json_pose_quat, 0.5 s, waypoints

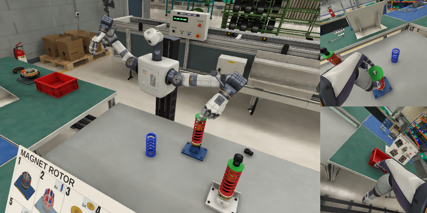R 286 -349 319, 0 0 -100, 100 0 0, 96, tips 15 -12 123, 21 106 124, 4 106 125, -13 107 122, -28 104 102. L 439 572 245, 3 -42 -91, -100 -7 0, 33, tips 15 -14 124, 14 -78 125, 6 -45 63, -10 -42 56, -22 -41 51. Base. Camera 1175 848 783, -68 -48 -55, -60 80 4
{"right": {"position": [0.286, -0.349, 0.319], "rotation": [0.000, 0.707, 0.707, 0.000], "gripper": 0.096, "thumb": [0.015, -0.012, 0.123], "index": [0.021, 0.106, 0.124], "middle": [0.004, 0.106, 0.125], "ring": [-0.013, 0.107, 0.122], "little": [-0.028, 0.104, 0.102]}, "left": {"position": [0.439, 0.572, 0.245], "rotation": [0.145, 0.714, -0.667, 0.157], "gripper": 0.033, "thumb": [0.015, -0.014, 0.124], "index": [0.014, -0.078, 0.125], "middle": [0.006, -0.045, 0.063], "ring": [-0.010, -0.042, 0.056], "little": [-0.022, -0.041, 0.051]}, "base": [0.000, 0.000, 0.000]}

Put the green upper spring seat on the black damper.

{"left": {"position": [0.434, 0.583, 0.239], "rotation": [0.146, 0.714, -0.667, 0.156], "gripper": 0.040, "thumb": [0.015, -0.008, 0.124], "index": [0.015, -0.084, 0.125], "ring": [-0.010, -0.041, 0.056], "little": [-0.021, -0.041, 0.051]}}
